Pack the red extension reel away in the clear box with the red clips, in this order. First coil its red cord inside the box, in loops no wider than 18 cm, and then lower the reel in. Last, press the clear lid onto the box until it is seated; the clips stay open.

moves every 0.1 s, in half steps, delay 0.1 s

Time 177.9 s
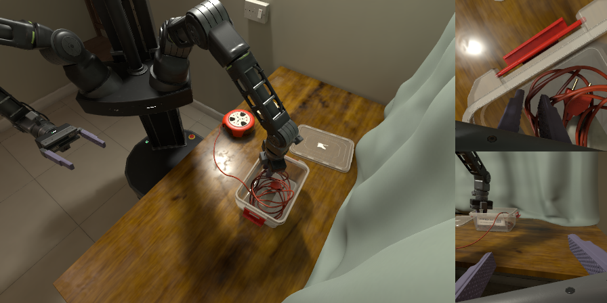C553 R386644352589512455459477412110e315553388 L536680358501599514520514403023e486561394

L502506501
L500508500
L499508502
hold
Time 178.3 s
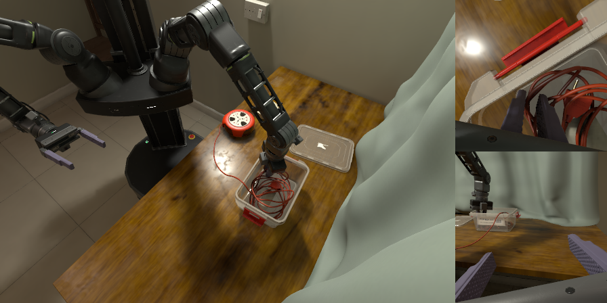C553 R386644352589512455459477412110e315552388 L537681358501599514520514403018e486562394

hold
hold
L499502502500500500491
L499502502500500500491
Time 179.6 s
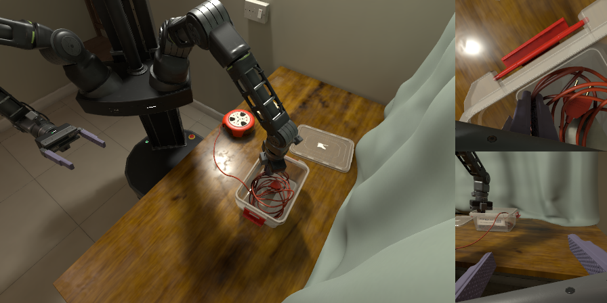C553 R385644352589512455459477412110e315553388 L537681358501599513520513403004e486562394

L501494473496500501500
L500496468490500503500
L500496464489500502500
L499498466489500502500
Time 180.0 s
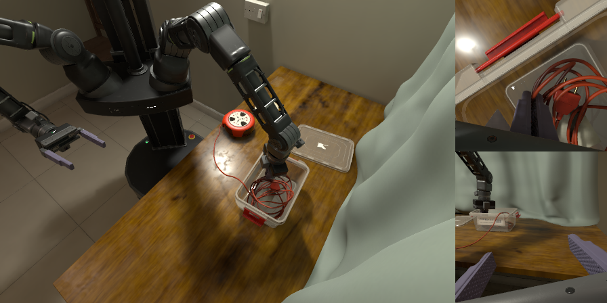C553 R385644352589512455459477412110e315553388 L537680352500599511520511403004e487564393

L498498480
L498498493496500501522
hold
hold
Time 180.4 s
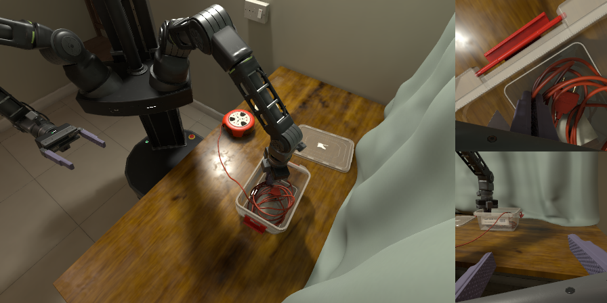C553 R386644352589512455459477412110e315553388 L537680347499600505520505402006e488565393

hold
hold
hold
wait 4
L499490502
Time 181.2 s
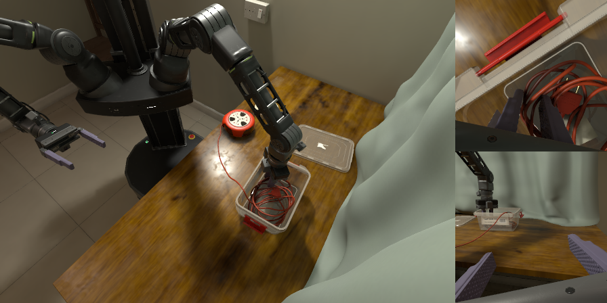C553 R386644352589512455459477412110e315553388 L537680347499600505520505402026e488565393

L499454502
L500414500
L497396501
L498398506500500500509
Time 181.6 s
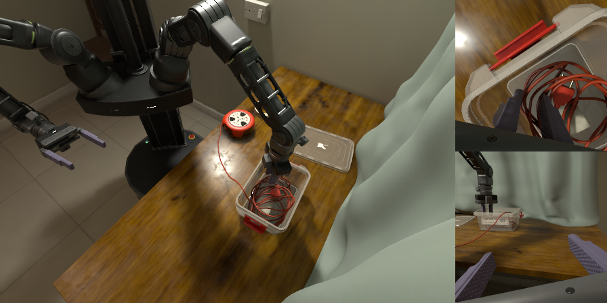C553 R386644352589512455459477412110e315553388 L537667347499600505520505402026e486556398

L491406514500498500500
L483418526499494497500
L469436546495488496500
L458452566493482495500
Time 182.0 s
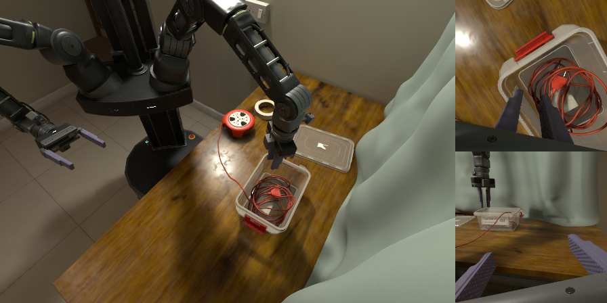C553 R386644351589512455459477412110e315553388 L534648351501600503523503403029e481543408

L450460578491480495500
L447464581489480494500
L447466579489480494500
L449468573491480495500
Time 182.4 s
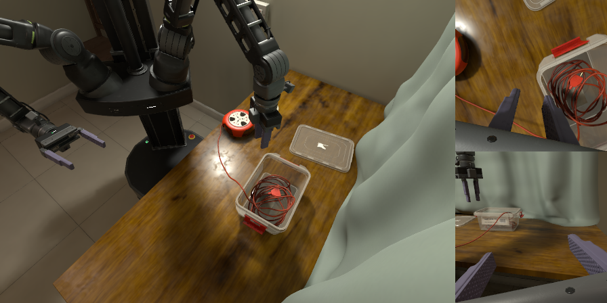C553 R385644352589512456459477412110e315553388 L525640365504600496536495407035e477531427

L467482548496486499500
hold
L499498502502500501500
hold
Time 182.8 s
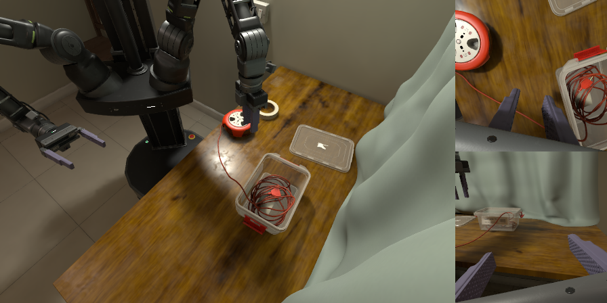C553 R385644352589512455459477412110e315553388 L518637376507599492545490411035e482529449

hold
L504516544522496484500
L508534581542492470500
L511540591548492464500
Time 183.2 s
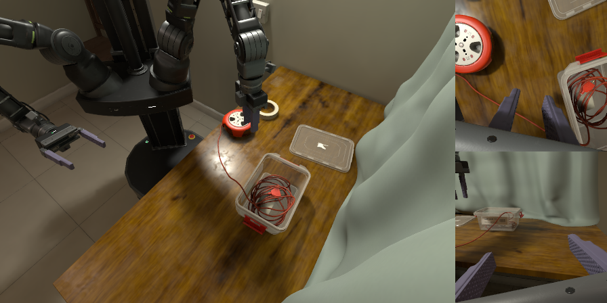C553 R386644352589512455459477412110e315553388 L518638379511599499545494411035e481529447

L510542586546494465500
L507550577537496473500e452504412
L506560570526496481500
L506564563520496484500
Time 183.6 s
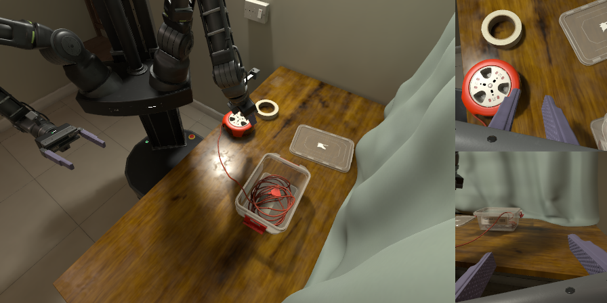C553 R385644351589512455459477412110e315553388 L520648397533589531550512414035e473529431

L504562554518496485500
L502540532
L500512513503500499500
hold
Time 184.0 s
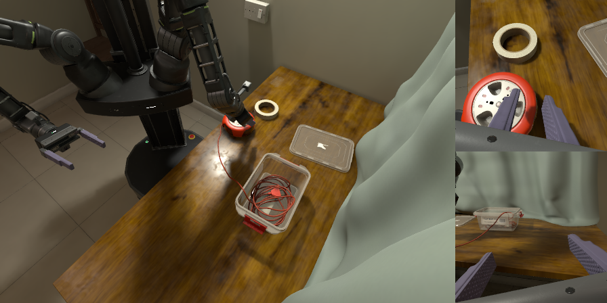C553 R385644351589512455459477412110e315553388 L521661408541581543553517417035e466534414

hold
hold
L500500500
L498510499
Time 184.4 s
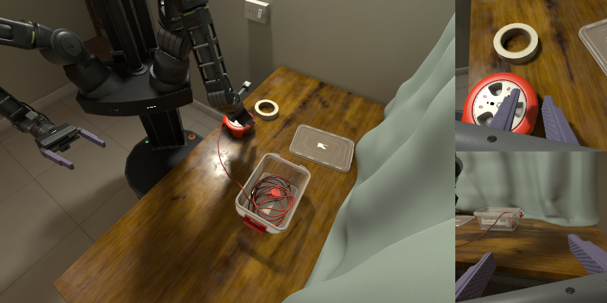C553 R385644352589512455459477412110e315553388 L521661408540581543553518417035e466534414

L496526499500502500500
L496534499500504500500
L498530499
L499526502
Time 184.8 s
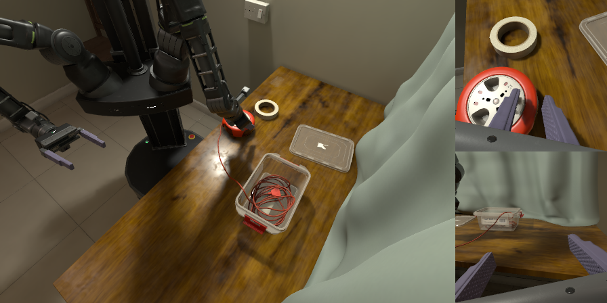C553 R385644351589512455459477412110e315553388 L520666407541580543552518416035e465537409

L500524500
L500518500
L499508502
hold
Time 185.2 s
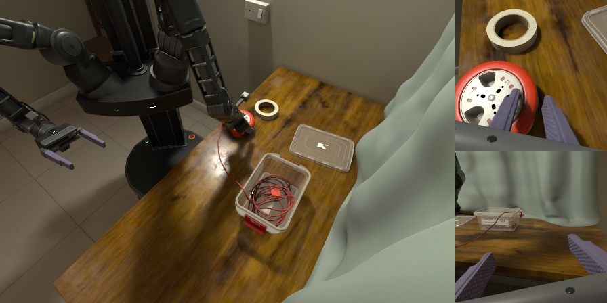C553 R385644352589512455459477412110e315553388 L520671407541581543552518416035e464541404

hold
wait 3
L502500501
hold
hold
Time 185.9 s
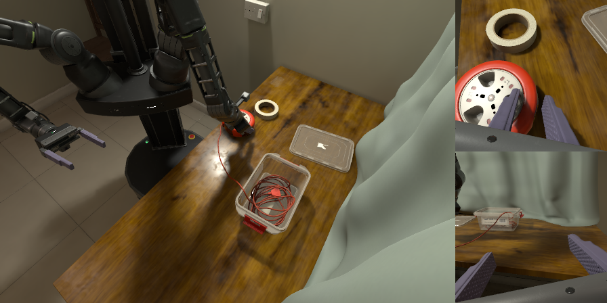C553 R385644352589512455459477412110e315553388 L520671407541581543552518416035e464541404

hold
L499500504500500500465
L496500505
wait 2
L501498503
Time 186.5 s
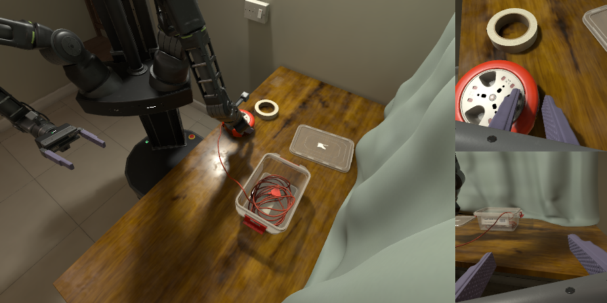C553 R385644352589512455459477412110e315553388 L520671408541581543552518416033e464541404

hold
hold
hold
L500474500
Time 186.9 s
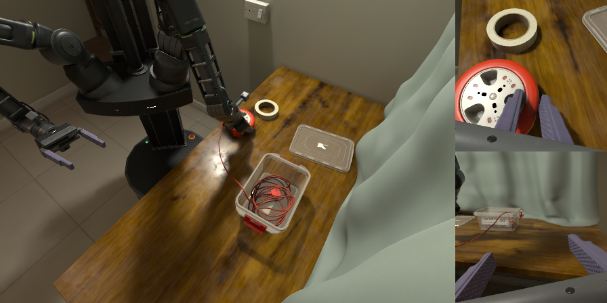C553 R385644352589512455459477412110e315553388 L520671408541581542552517416026e464540404

L499446497
L498434495
L499440496
L501464498
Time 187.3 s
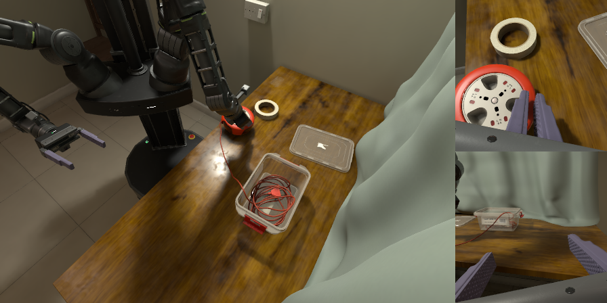C553 R385644352589512456459477412110e315553388 L520662407541581542552517416006e465534413

hold
hold
hold
hold
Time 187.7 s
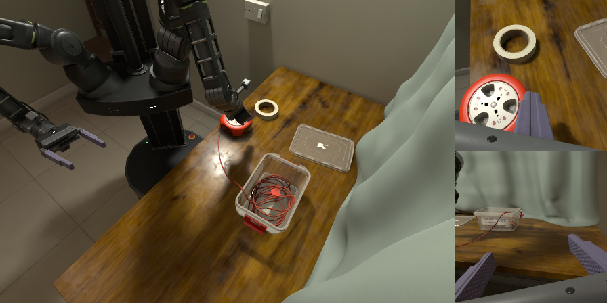C553 R385644351589512455459477412110e315553388 L520657406541581542552518416000e466532417

L500508506500496500535
L498516512500492500500
L497520514498490499500
L497524516498488499500
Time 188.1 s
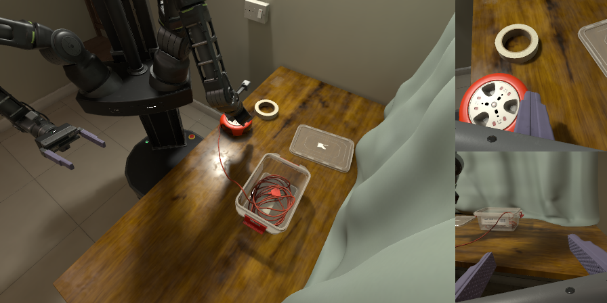C553 R385644352589512455459477412110e315553388 L520659407540580544554518418000e466534415

L497522516500488500500
L498518512500490500500
L499510508
hold
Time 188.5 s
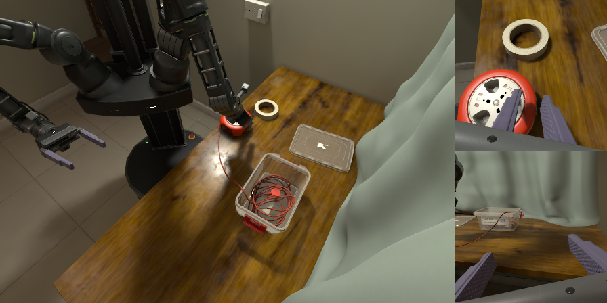C553 R385644352589512455459477412110e315553388 L519664410536580547561518423035e466536410

hold
hold
L499502502
L499506502
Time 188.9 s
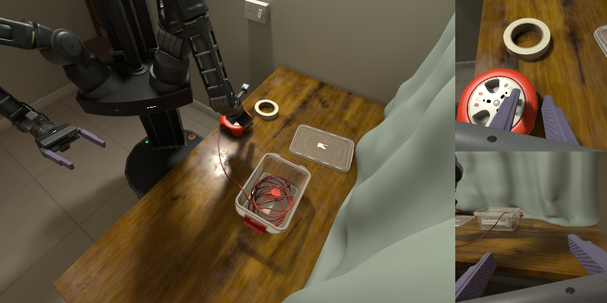C553 R385644352589512455459477412110e315553388 L519665411536581547561517423035e466537410

L499510502
L499510502
L501510503
L501510503
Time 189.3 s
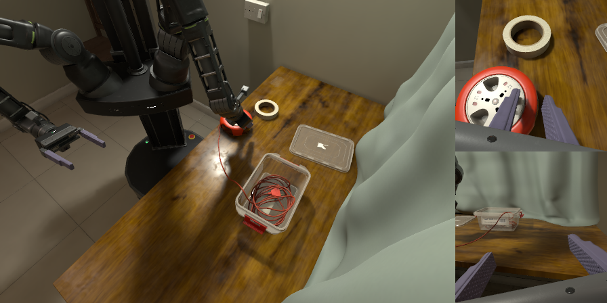C553 R385644352589512455459477412110e315553388 L519667411536580547561517423035e465538408

L500510500
L500510500
L499510502
L499510502
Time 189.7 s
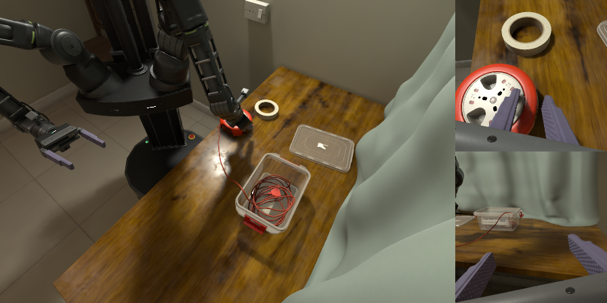C553 R385644352589512455459477412110e315553388 L519669411536580547561517423035e465539405

L499508502
L501506503
L501504503
L500504500
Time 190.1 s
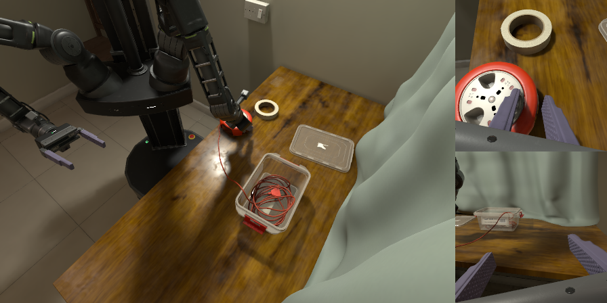C553 R385644352589512455459477412110e315553388 L519671411536580547561518423035e465541404

L500506500
L501500503
hold
L501500503
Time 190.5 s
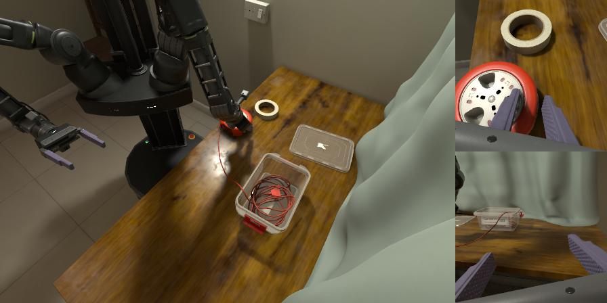C553 R385644351589512455459477412110e315553388 L519671411536580547561518423035e465541404

hold
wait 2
L497502501497498501500
L497504503497494501465
L496504505
